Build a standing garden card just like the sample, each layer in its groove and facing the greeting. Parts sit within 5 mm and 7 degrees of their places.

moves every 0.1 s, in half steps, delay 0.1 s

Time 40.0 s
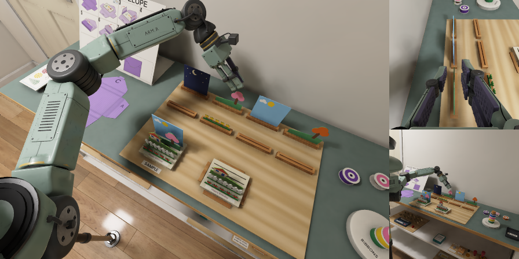C557 R543605368567565463452500413026e427584345

hold
hold
hold
R505514496
R509532495500500500486
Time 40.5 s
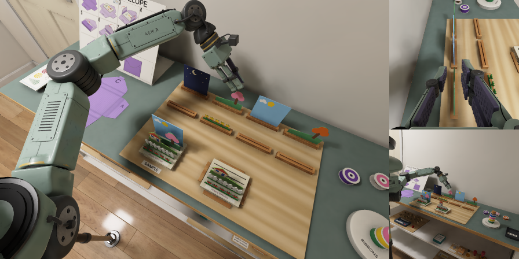C557 R543606368567565464452501412026e426585345

R515550493
R516554491
R513544491e501518502
R509532495e500508500
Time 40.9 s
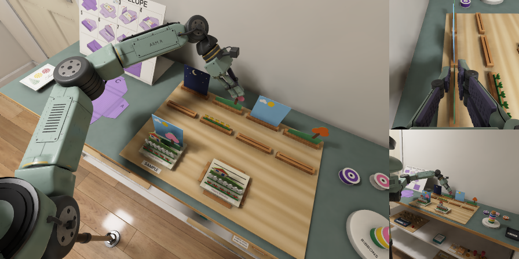C557 R547617366567565463452500412012e427590345

R504516499
R502506499
hold
R500500500500498500488
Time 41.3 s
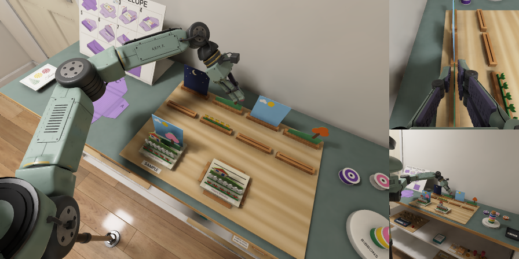C557 R547619366567565464452500412012e427591345

hold
hold
hold
hold
